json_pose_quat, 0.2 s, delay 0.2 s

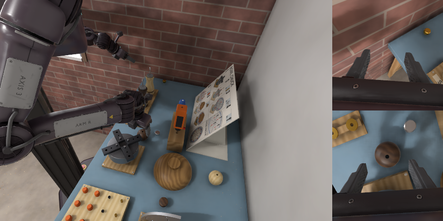R 264 -169 74, 17 12 -98, 56 -83 0, 71. L 392 341 158, 73 16 -67, 22 -98 0, 59. Base. Camera 88 -668 680, 38 63 -67, 89 -45 8
{"right": {"position": [0.264, -0.169, 0.074], "rotation": [0.032, -0.951, -0.293, -0.099], "gripper": 0.071}, "left": {"position": [0.392, 0.341, 0.158], "rotation": [0.042, -0.908, -0.100, -0.404], "gripper": 0.059}, "base": [0.000, 0.000, 0.000]}

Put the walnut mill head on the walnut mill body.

{"right": {"position": [0.277, -0.161, 0.029], "rotation": [0.028, -0.950, -0.293, -0.102], "gripper": 0.065}, "left": {"position": [0.393, 0.341, 0.157]}}
